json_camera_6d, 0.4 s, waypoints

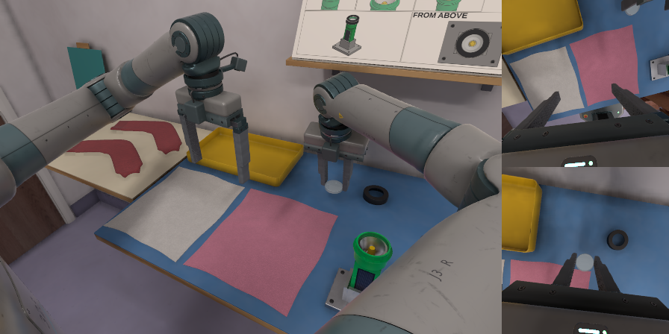R 209 37 765, 19 66 73, 87 24 -44, 42. L -69 -3 658, 8 81 58, 79 31 -54, 128. Base. Camera 560, -8 -81 -58
{"right": {"position": [0.209, 0.037, 0.765], "rotation": [0.461, -0.712, 0.530, 0.867, 0.237, -0.438], "gripper": 0.042}, "left": {"position": [-0.069, -0.003, 0.658], "rotation": [0.611, -0.497, 0.616, 0.788, 0.306, -0.535], "gripper": 0.128}, "base": [0.000, 0.000, 0.000]}

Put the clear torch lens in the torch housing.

{"right": {"position": [0.201, 0.048, 0.595], "rotation": [0.463, -0.706, 0.536, 0.867, 0.236, -0.439], "gripper": 0.032}, "left": {"position": [-0.069, -0.003, 0.659], "rotation": [0.611, -0.497, 0.616, 0.788, 0.306, -0.535], "gripper": 0.128}, "base": [0.000, 0.000, 0.000]}
